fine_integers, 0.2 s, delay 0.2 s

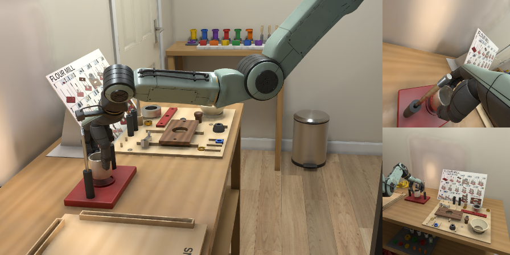R 469 574 88, 0 0 -100, 100 -7 0, 50, tips 19 22 148, 31 91 150, 9 92 149, -13 51 68. Base. Camera -524 1048 582, 73 -58 -36, -63 -77 -3
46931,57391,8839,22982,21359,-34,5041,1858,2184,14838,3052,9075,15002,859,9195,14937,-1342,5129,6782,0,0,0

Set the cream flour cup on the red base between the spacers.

46921,57424,7928,23051,21421,93,3545,1895,3467,14646,2991,8332,14909,859,8543,14765,-1337,5046,6828,0,0,-3
